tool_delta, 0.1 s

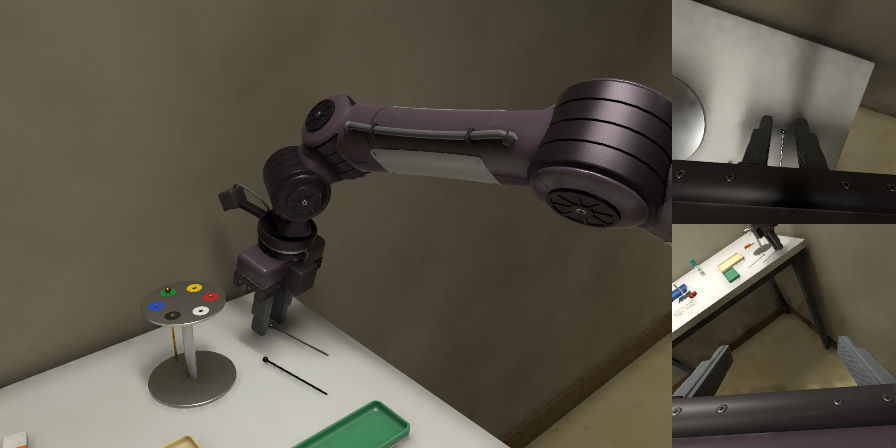R 525 348 854, -86 40 -32, -20 32 93, 110. L -86 446 679, -20 97 16, 62 0 79, 24. Camera 460, 0 42 91, 100 0 0

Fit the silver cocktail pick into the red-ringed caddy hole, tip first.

R500500500 L500500502500500500476
